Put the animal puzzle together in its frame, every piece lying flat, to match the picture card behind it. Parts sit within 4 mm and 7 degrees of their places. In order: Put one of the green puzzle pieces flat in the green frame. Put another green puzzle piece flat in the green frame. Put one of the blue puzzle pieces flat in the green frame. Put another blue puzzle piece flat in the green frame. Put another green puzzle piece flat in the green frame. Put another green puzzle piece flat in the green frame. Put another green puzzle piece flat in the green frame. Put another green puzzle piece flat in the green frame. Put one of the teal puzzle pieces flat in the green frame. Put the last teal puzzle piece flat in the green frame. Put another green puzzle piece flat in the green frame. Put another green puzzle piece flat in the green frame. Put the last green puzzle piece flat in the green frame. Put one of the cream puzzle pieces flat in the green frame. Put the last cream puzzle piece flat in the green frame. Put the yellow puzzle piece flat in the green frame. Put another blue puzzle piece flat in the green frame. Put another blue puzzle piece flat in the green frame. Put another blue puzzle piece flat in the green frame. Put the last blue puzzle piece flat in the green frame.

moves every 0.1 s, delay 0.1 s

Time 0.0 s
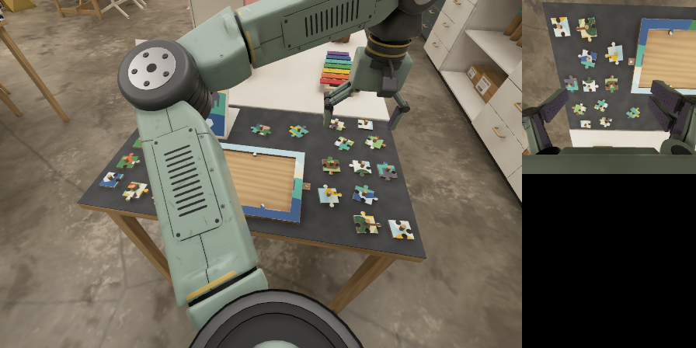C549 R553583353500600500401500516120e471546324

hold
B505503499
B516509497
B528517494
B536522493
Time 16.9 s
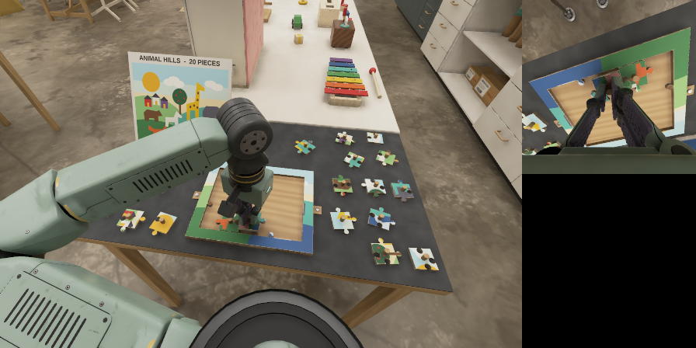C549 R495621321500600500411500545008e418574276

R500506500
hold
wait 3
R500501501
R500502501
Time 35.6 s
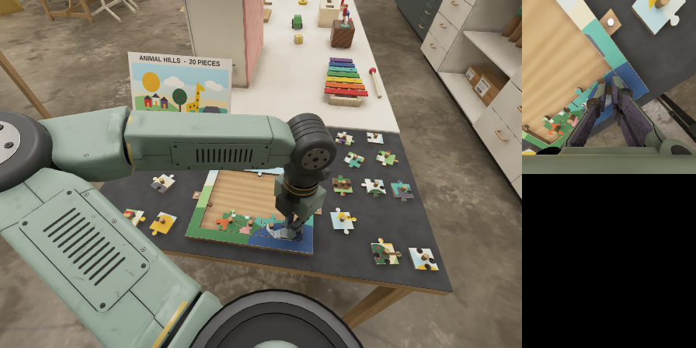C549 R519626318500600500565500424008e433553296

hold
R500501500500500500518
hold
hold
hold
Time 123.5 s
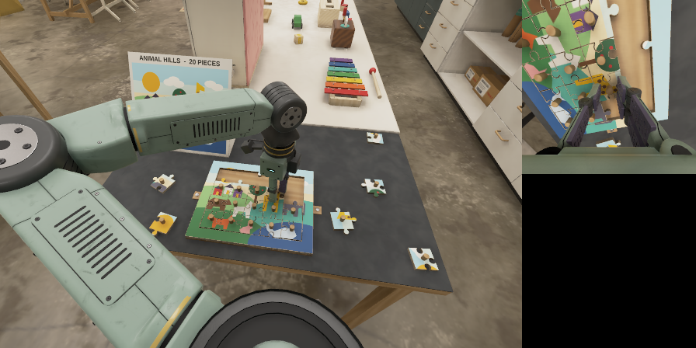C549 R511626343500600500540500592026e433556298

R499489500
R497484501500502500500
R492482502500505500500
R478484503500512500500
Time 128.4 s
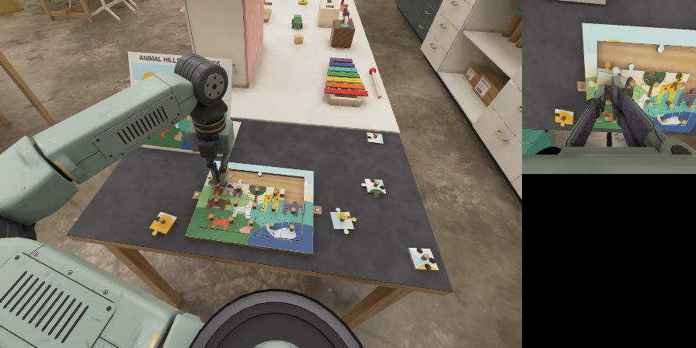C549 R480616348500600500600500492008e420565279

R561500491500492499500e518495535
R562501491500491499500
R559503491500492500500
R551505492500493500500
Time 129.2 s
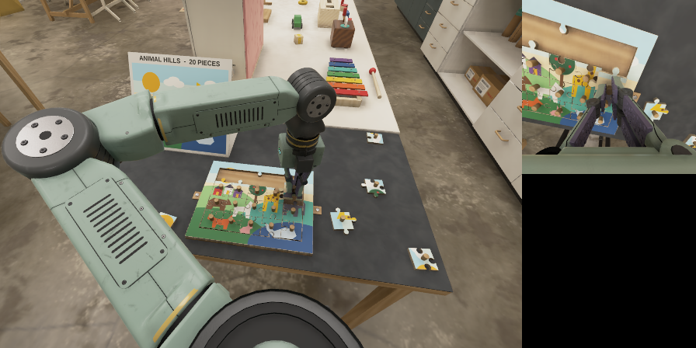C549 R522620341499600500599501511008e439559307

R501509500
R500505500
hold
R499500500
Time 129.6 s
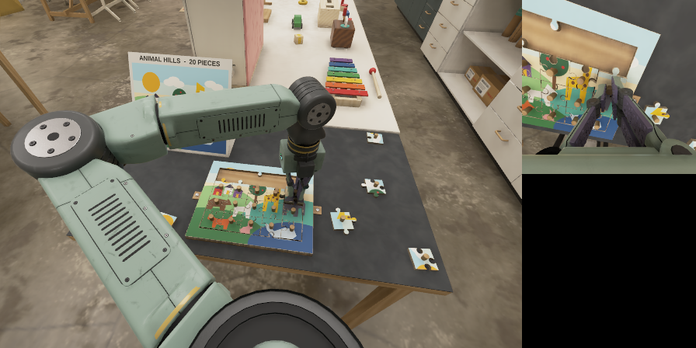C549 R523623341500600500599500512008e439561307

hold
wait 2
R500501500
R499502500500499500500
R500504500
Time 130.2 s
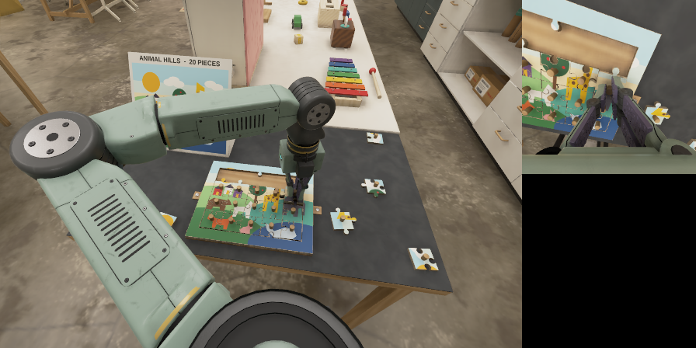C549 R523624341500600500599500512008e439561307

R500505500
R500505500
R500505500
hold
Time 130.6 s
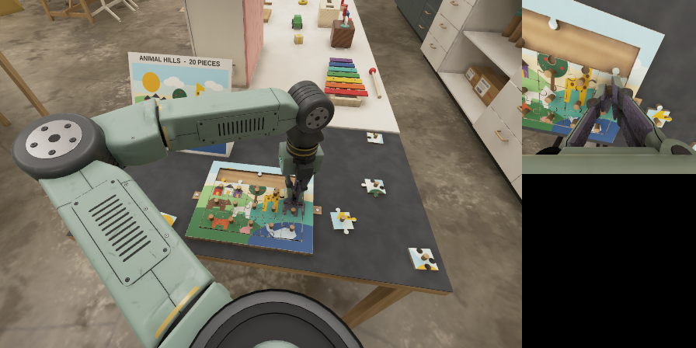C549 R522625341500600500599500513008e439561307

R500501500
hold
hold
R500500500500500500518
hold
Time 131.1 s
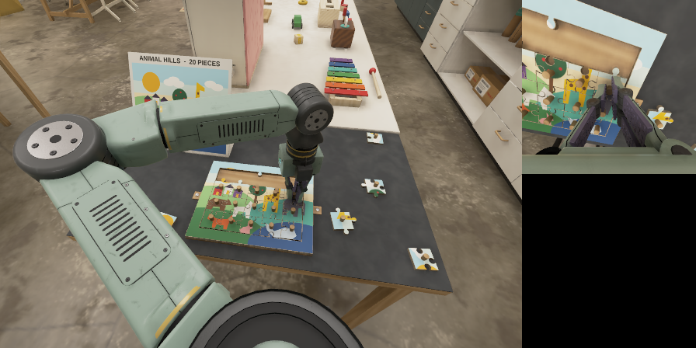C549 R522626341500600500599500513008e439562308

hold
hold
hold
hold
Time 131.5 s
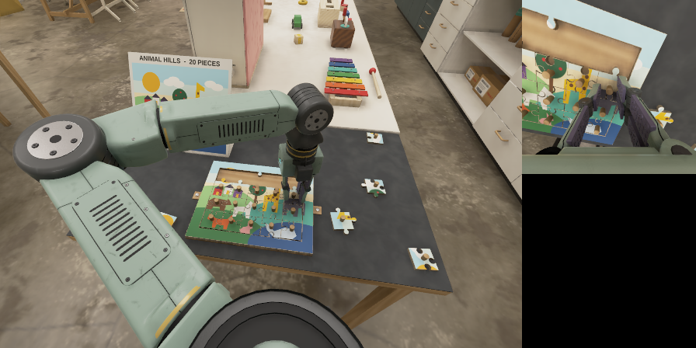C549 R522626341500600500599500513026e439562307

R500497500
R500492500
R499486499500501500500
R496482499500502500500
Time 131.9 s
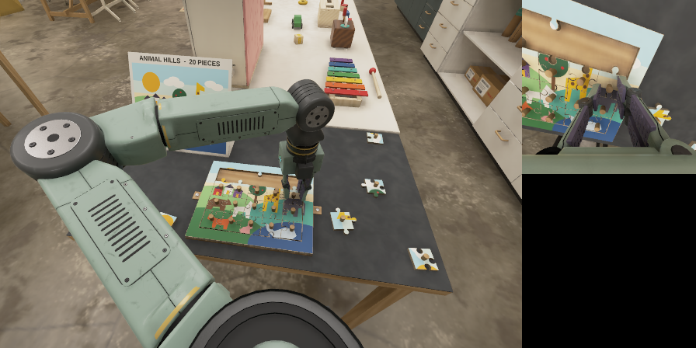C549 R522624341500600500599500513026e439561307

R487481498500505500500
R474485495500511500500
R462491491500516500500
R452496489500521500500e471515461
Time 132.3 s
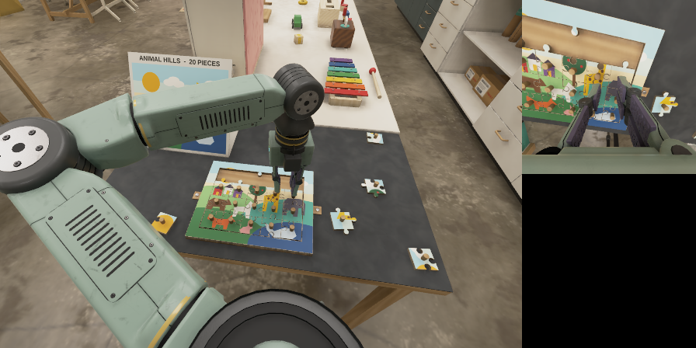C549 R514617340500600501600500501026e434559302

R446499488499524500500e469521455
R445501488499524501500
R445501488500524501500
R445500487500524501500e482509449
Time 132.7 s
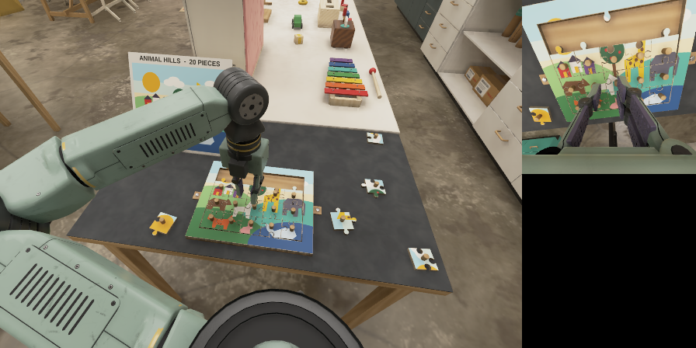C549 R491616335500600500594500466026e421566282

R445500488500524501500e487497447
R444500488499524501500
R444500488499524500500e494499452
R446502488500524500500e498496455
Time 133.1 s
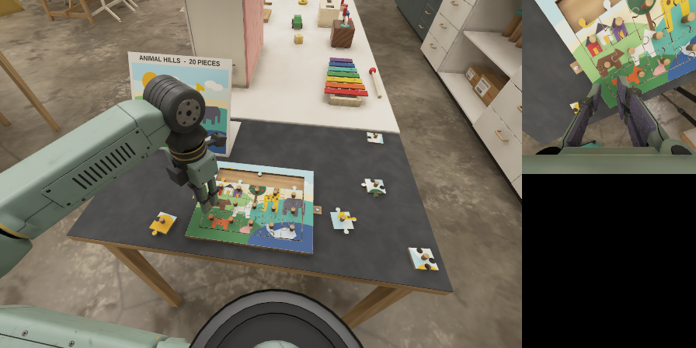C549 R466616329500600500575500434026e415569259

R450504489500522501500
R458505491500519501500
R470506494500513501500
R483505496500507501500
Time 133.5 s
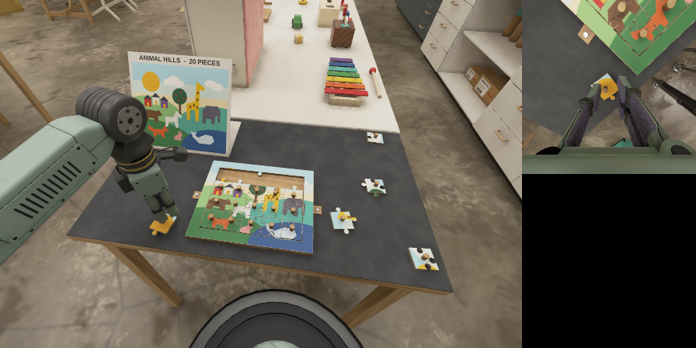C549 R446618325501600500552500415026e414570242

R493503499500504501500
hold
R500501500
hold
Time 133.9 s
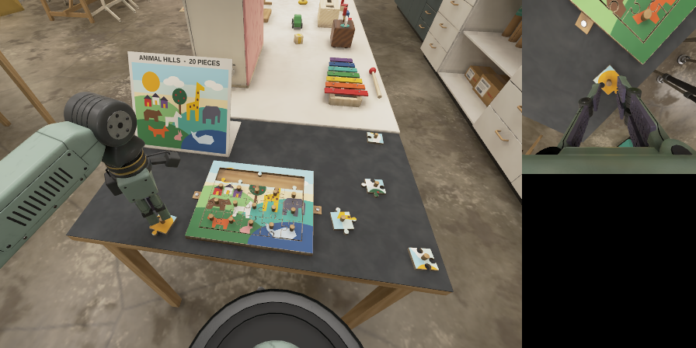C549 R443619324500600500547500412026e414572240

hold
hold
R500506501
R499512501
R499516501
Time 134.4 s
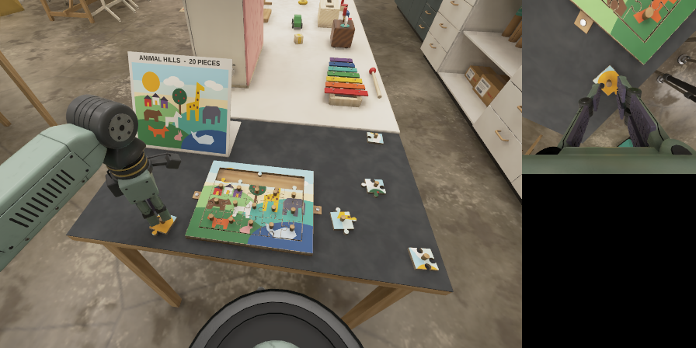C549 R443621324500600500548500412026e414572240

R499516500
R500513500
R500508500500500500474
R500504500
